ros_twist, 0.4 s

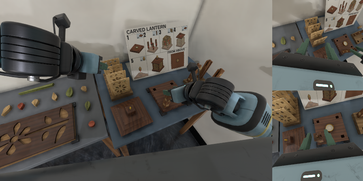R 456 -199 153, 66 19 -73, 27 -96 -1, 44. L 488 91 296, 68 -21 -70, -31 -95 -1, 55. Base. Head -7 52. Camera 167 -9 549, 61 -7 -79, -12 -99 0

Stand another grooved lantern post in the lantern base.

right_twist: {linear: {x: 0.005, y: -0.050, z: 0.118}, angular: {x: 0.00, y: 0.00, z: 0.00}}
right_gripper: {position: 0.055}
left_twist: {linear: {x: 0.000, y: 0.000, z: 0.000}, angular: {x: 0.00, y: 0.00, z: 0.00}}
left_gripper: {position: 0.055}
cmd_vel: {linear: {x: 0.000, y: 0.000}, angular: {z: 0.000}}
head: {pan: 0.00, tilt: 0.00}
